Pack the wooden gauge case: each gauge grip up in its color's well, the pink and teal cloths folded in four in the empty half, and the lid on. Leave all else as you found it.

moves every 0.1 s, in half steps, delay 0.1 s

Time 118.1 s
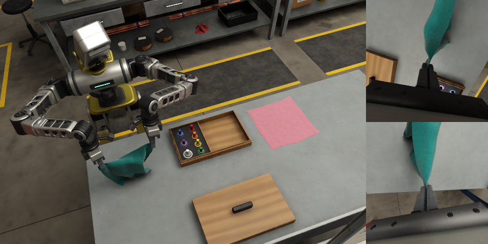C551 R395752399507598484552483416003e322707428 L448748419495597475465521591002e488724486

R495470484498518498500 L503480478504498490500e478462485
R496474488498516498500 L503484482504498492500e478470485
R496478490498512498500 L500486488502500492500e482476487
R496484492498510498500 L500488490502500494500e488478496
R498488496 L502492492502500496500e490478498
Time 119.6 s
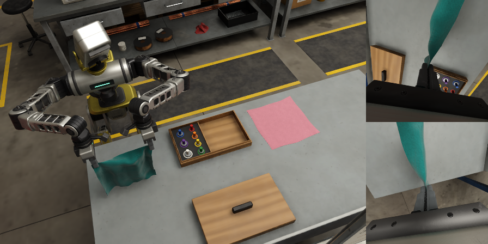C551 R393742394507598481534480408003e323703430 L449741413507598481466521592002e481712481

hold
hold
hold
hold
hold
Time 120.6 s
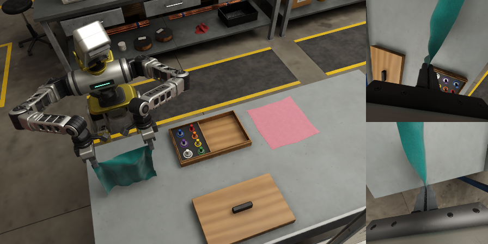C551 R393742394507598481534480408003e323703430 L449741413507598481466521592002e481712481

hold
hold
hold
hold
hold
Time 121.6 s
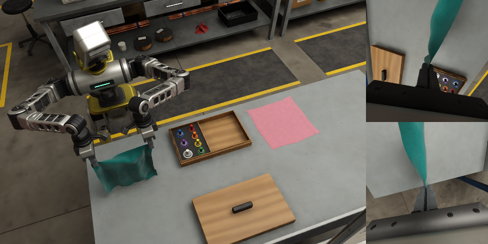C551 R392742396507598480534479409003e321703430 L448740414507598480466521592002e481712482

R485500530494500498500 L493478532496500500500e515476526
R481500537494500496500 L489480540494500500500e519474533
R479500545492500496500 L486484550494500498500e519482531
R480500549492500498500 L484490554494500496500
R480502549494500498500 L482496553492500498500
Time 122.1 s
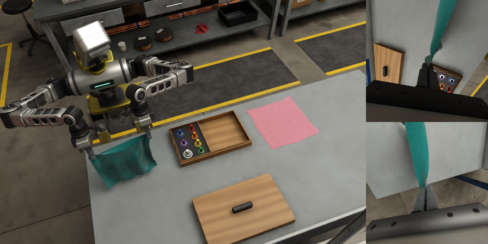C551 R387742405510596473533471410003e312701432 L446735424509596475467527590002e486707489

R480502549494500498500 L480500555492500498500
R480502549494500498500 L480502555494500498500
R480502549494500498500 L480502555494500498500
R480502549494500498500 L480502555494500498500
R480502549494500500500 L480500553494500498500
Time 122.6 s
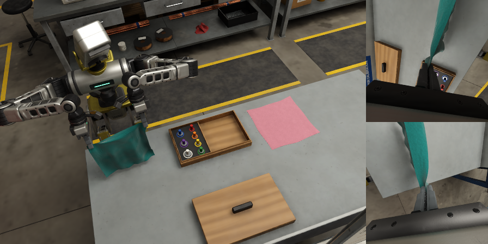C551 R382743419513594467532465412003e303700434 L441735439512594468468534588002e490707496

R483502547494502500500e484486511 L482500551494500498500
R485502542494502498500e488486512 L485502546494500498500
R487502536496500498500e488492510 L487502540496500498500
R489502528496500500500 L489502532496500498500
R491502522 L491500524
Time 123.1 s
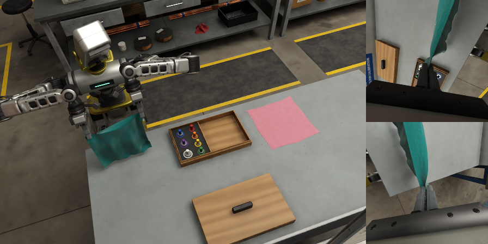C551 R378743431514591462531459414003e299698437 L436735453514591462468540586002e492705500

R494500516498500500500 L494500516
R496500510 L496500510498500500500
hold
hold
hold
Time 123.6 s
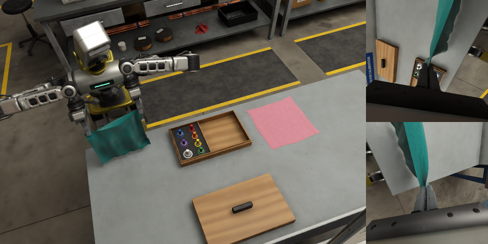C551 R376743435515591460531458415003e299697438 L434736457514591460468542585002e492704501

hold
R500502498 L502500498
R502504494 L502502494
R502506490 L504506490502500500500
R504510486502500500500 L506510486
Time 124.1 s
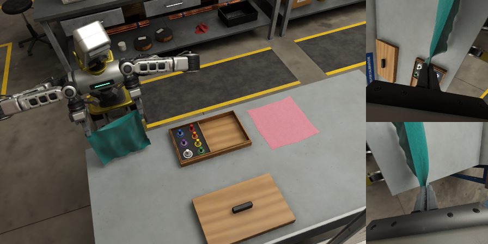C551 R376744434515591460531458415003e299697438 L434736456514591460468542585002e492704501

R507512480 L507514480
R509516474502500502500 L509516474502500500500e502506498
R511520470 L513520468
R513524466502500500500 L513522464502500500500
R513528462502500500500 L515528460502500502500
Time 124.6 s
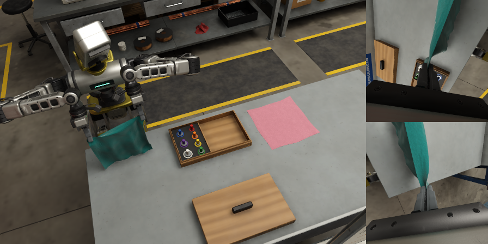C551 R379747429514591462531460414003e300700436 L437740450514591462468540586002e493707499

R513532458502500502500 L515532456502500502500
R515536454504500502500 L519538453504500502500
R517540453 L520540451
R517544453504500500500 L517544453504500500500
R515546456504500502500e514518488 L517546455504500500500
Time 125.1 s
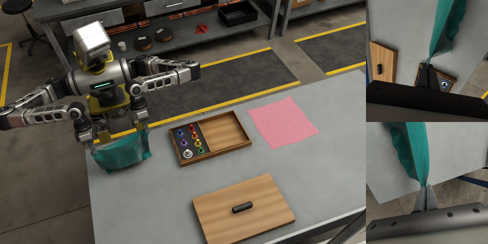C551 R383757417513593465532463413003e304706432 L441749437513593465468537587002e493713496

R515548456504500502500 L517550455504500502500
R515548458504500502500 L517550455504500502500
R513550458504500500500 L515550454504500502500
R515550458504500500500 L515550456504500502500
R515548456504500502500 L517548455504500502500
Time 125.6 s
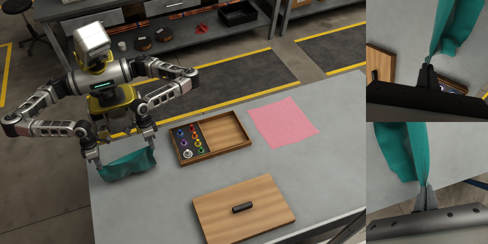C551 R387770405511595469533467411003e309713428 L446763425511595470467532589002e491720491

R517544455504500502500 L520544451504502502500
R518540451504500500500 L520542449
R518536449 L518536447502500500500
R518532451502500502500 L518530449
R517526453 L518526451502500502500
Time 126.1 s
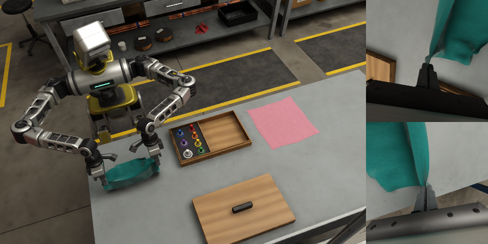C551 R392782392510596473533471410003e317720426 L451775411510596474467528590002e487726484

R515520456 L517522455
R513516460502502500500 L515516458
R513512466 L513514464500500500500
R511510472 L513512470502500500500
R509508478500500500500 L509508476
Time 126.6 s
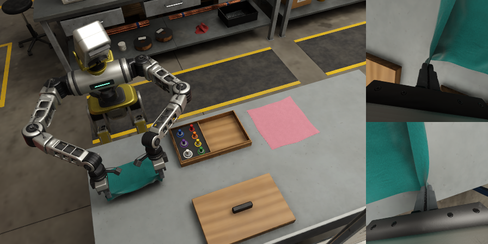C551 R396788380509596475533474409003e327725425 L455781399509596475467527591002e481729478

R507506482 L507506482
R502506488 L504504488
R502504494 L502502494
R500502496 L500500498
R500500498
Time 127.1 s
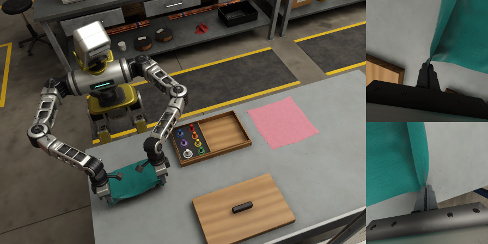C551 R398790376509596475533474409003e330727425 L457783394509597476467526591002e478730475

hold
hold
R498500502 L500500502
R498498504 L498500506
R496498508 L496498512
R494498512 L494496516
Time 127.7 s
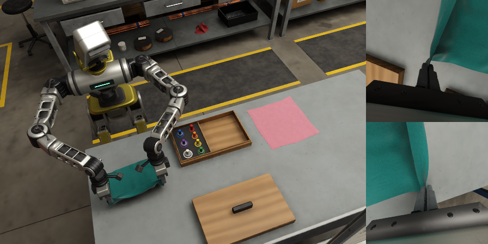C551 R398789376509596475533474409003e330727425 L457783395509597475467526591002e478730476

R492498516498500500500 L491496522498500500500
R491496520 L489496528
R489496524498500500500 L487496534498500500500
R487498526498500500500 L485496540498500498500
R487500530498500498500 L483500543498500498500
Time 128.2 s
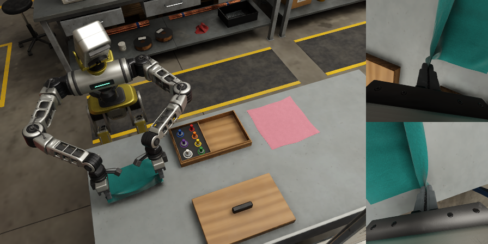C551 R395789381509596474533472410003e325726425 L454782402509596474467528590002e483730480

R485504534496500498500 L481506547498500500500
R485508536e472488503 L480512549498500500500
R485510534498500500500 L481516547496500498500
R485512532496500500500 L483520545
R487516532 L483524545498500500500
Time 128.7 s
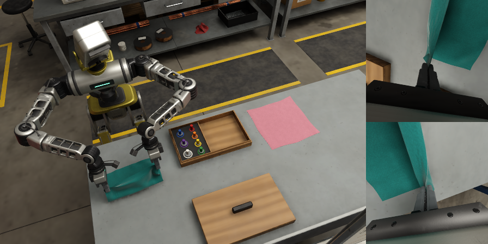C551 R392790390511595471533469411003e317723425 L449784414511595471467531589002e489730486

R487518532498500498500 L483528545498500500500
R487520532496500498500 L483528543496500498500
R487522530 L483530541
R489522528 L485532540
R489520526 L487534536
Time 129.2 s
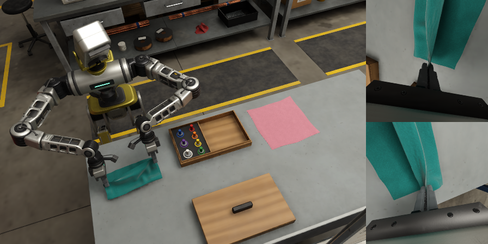C551 R388795399512594468532465412003e312725426 L444791427512594468467534588002e492734491

R489520524 L487532532
R491520520 L489526526
R494516516 L491524522
R496512512 L493520518
R496510510 L496514514
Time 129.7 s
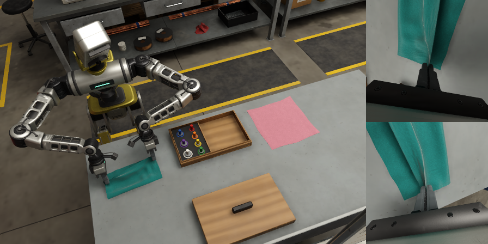C551 R386800405512594468532466412003e310727426 L441800435512594468467534588002e493738493

R496506506 L498510510
R498504504
L500502502
hold
hold
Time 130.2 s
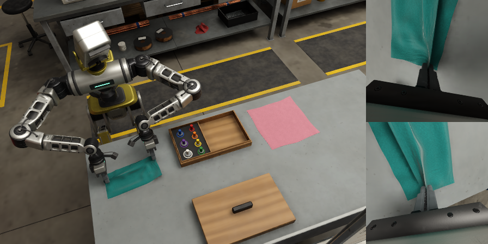C551 R385802407512594468532466412003e310728426 L440802437512594468467534588002e493739493

hold
L500500498
R500500500500500500517 L502500494500500500512
R500498500 L502500494
R500498500500500500533 L502498494500500500519
R500496500 L500496496
R500494500 L500494500
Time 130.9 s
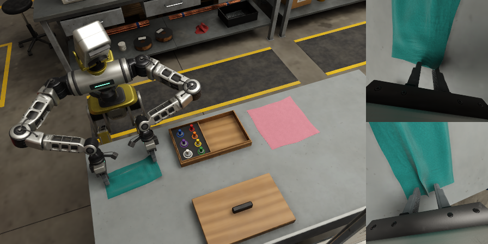C551 R385802407512594468532466412040e310728426 L440802436512594468467534588028e493739493

R500490500 L500486504
R500488502 L498476506
R498480504 L496458510
R498470506 L492442512500502500500
R494458508 L484436505502506500500
